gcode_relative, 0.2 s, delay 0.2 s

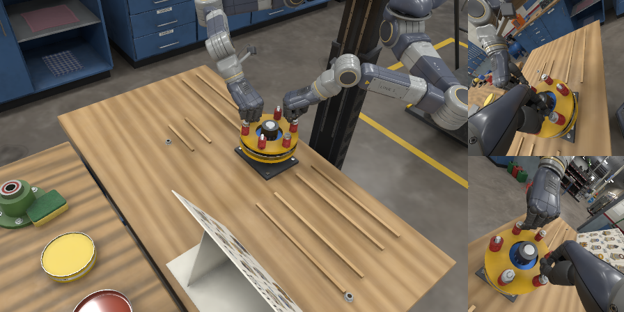R 526 9 160, -2 2 -100, 5 100 2, 0, tips 30 62 112, 19 46 119, 7 45 63, -10 43 56, -22 42 50. L 427 97 158, 1 -1 -100, -49 87 -2, 0, tips 7 -58 114, 17 -53 123, 7 -46 62, -10 -43 56, -22 -42 51. Base. Camera 1247 577 896, -54 -47 -70, -68 73 4

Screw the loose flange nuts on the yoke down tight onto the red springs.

T1 G91 G1 X-3.5 Y4.8 Z1.6 A0.5 B0.2 C0.0 S2.7
T1 M100 (thumb) -0.1 -11.6 3.2
T1 M100 (index) -2.5 13.3 4.7
T1 M100 (middle) 0.0 1.0 0.4
T1 M100 (ring) -0.9 -0.1 0.1
T1 M100 (little) -0.3 0.0 1.3
T2 G91 G1 X3.2 Y-3.4 Z0.6 A-0.2 B-0.3 C0.2 S0.0
M100 (base) 0.1 -0.3 -0.1
